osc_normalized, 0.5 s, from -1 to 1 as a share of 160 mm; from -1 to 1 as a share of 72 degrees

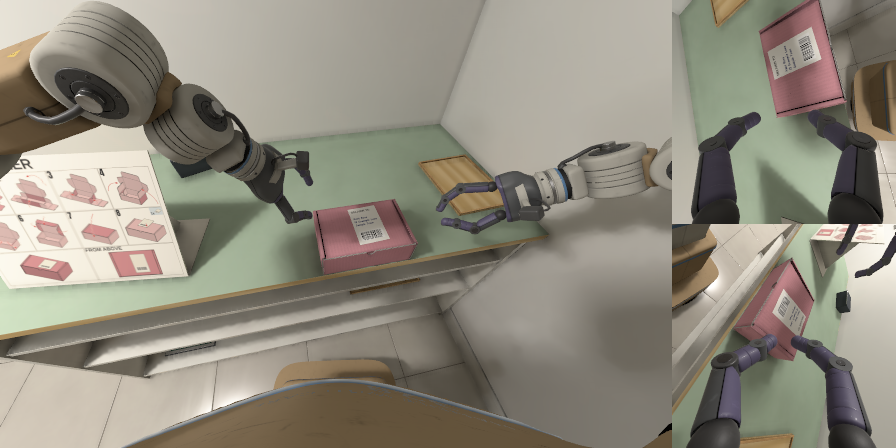R 404 -243 173, 18 79 -59, 53 43 73, 15, tips 0 -16 146, 0 16 146. L 432 45 203, 35 -45 -82, -91 2 -40, 56, tips 0 36 146, 0 -36 147. Base. Head -2 51. Camera 101 -4 523, 63 -2 -78, -3 -100 0

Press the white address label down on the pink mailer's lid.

[-0.012, 0.001, 0.005, 0.000, 0.000, 0.000, 0.76, 0.000, 0.000, 0.000, 0.000, 0.000, 0.000, 0.000, 0.000, 0.000, 0.000, 0.000, 0.000, 0.11, 0.000, 0.000, 0.000, 0.000, 0.000, 0.000, 0.000, 0.000, 0.000, 0.000, 0.000]
